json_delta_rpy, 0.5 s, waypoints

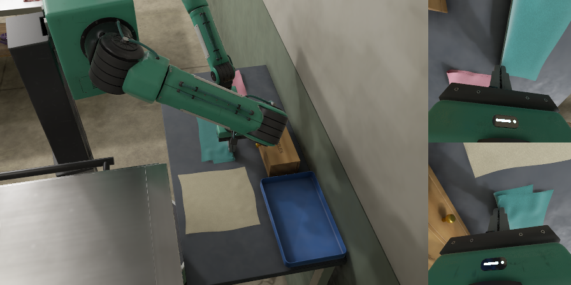R 449 -112 886, 0 1 -100, -98 18 0, 2. L 484 78 888, 0 0 -100, -98 19 0, 2. Base. Camera 25 -1081 2126, 23 62 -75, 94 -35 0

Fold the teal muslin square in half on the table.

{"right": {"position": {"x": 13.5, "y": -4.4, "z": -7.9}, "rotation": {"roll": -0.3, "pitch": -0.1, "yaw": 0.0}, "grip": 0.00}, "left": {"position": {"x": 14.0, "y": -0.6, "z": -7.6}, "rotation": {"roll": 0.2, "pitch": -0.2, "yaw": 0.1}, "grip": 0.00}, "base": {"forward": -0.1, "left": 0.0, "turn_left": 0.0}}
